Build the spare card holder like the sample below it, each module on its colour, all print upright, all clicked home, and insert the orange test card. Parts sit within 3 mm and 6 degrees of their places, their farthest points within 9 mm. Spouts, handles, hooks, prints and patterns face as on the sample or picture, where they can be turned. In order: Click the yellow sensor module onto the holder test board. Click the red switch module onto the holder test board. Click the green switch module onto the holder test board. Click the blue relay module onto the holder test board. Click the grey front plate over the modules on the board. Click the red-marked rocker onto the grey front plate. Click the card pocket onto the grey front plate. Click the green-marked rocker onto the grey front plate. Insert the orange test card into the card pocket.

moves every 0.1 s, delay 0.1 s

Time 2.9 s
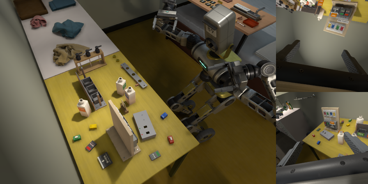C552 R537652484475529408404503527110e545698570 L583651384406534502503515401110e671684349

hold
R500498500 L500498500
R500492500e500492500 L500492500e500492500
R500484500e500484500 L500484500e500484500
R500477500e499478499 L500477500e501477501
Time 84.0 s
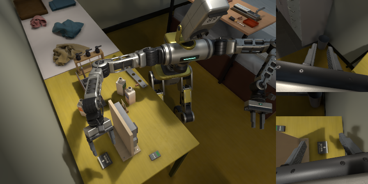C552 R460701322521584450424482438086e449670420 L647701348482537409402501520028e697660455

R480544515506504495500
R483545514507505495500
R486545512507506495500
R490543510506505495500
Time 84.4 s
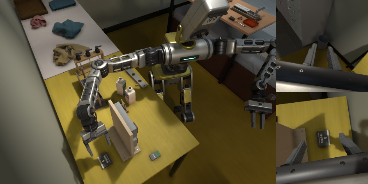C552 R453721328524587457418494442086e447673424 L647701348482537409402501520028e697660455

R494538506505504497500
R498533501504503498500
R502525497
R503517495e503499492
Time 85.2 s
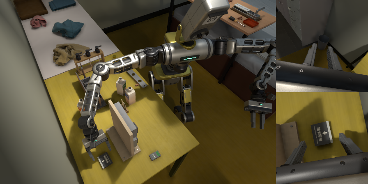C552 R452738328525588461416500446086e449674420 L647701348482537409402501520028e697660455

hold
R502506498
R504512495500499501500
R505517492
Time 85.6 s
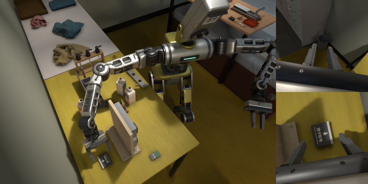C552 R453740327525588461416500446086e450675418 L647701348482537409402501520028e697660455

R506518492
R505516494
R503511495500500500481
R502506497
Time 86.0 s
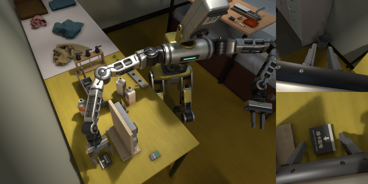C552 R455747324525589461416500445085e452676414 L647701348482537409402501520028e697660455

R500503498
R500501499
hold
R501500500500500500460
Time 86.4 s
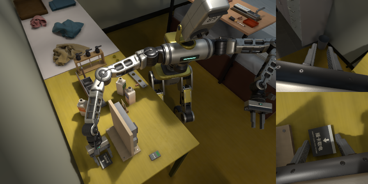C552 R455748324525589461416500445067e453677413 L647701348482537409402501520028e697660455

R500500500500500500460
R500500500500500500490
R500500500500500500490
R500500500500500500490
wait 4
R500489500499500500500
R501476500
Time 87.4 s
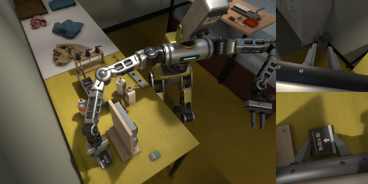C552 R455747324525589461416499445057e452676414 L647701348482537409402501520028e697660455

R503465500496497498500
R506459500493494496500
R508457500490492495500
R511457500488490494500
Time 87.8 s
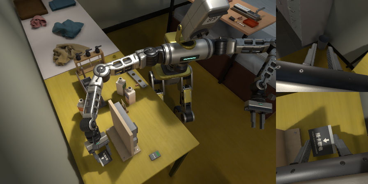C552 R457732324531584456420498441057e449674420 L647701348482537409402501520028e697660455

R512459500487490493500
R512462500487491494500
R512465499487491494500
R512467499487492495500
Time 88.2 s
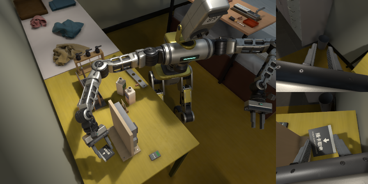C552 R462714324544571446428492431057e447674425 L647701348482537409402501520028e697660455

R512471500488493496500
R511475501490495496500
R509480500492496497500
R507486500495497498500
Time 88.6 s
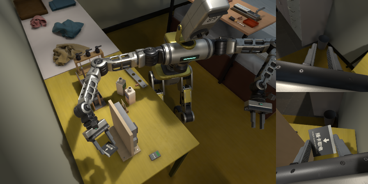C552 R467702324554559440434484426057e446674429 L647701348482537409402501520028e697660455

R504493500497498499500
hold
hold
hold
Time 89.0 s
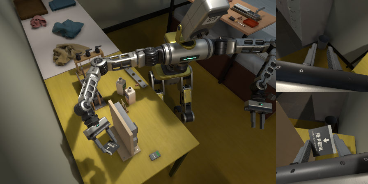C552 R468699324556556439436482425057e446674429 L647701348482537409402501520028e697660455

hold
R500500500 B500500497
B500500490
B500500480
R499500501 L499500500 B500500469
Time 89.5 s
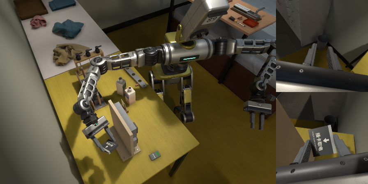C552 R464699327554556437434482427057e444673433 L643701345479537410403501523028e696660451

B500500459
R499500501 L499500499 B500500450
R499500500 B500500443
R499500500500501500500 L499500500 B500500436
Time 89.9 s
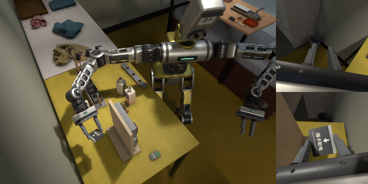C552 R443699344544556430424482438057e440674451 L624701336466537414407501537028e691660432

B500500430
R499500501 B500500425
B500500422
B500500421
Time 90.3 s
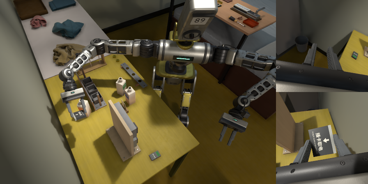C552 R417700375527556421412482457057e438674481 L591701327448537423417501556028e679660406

L500500500 B500500421
B500500422
B500500425
B500500430
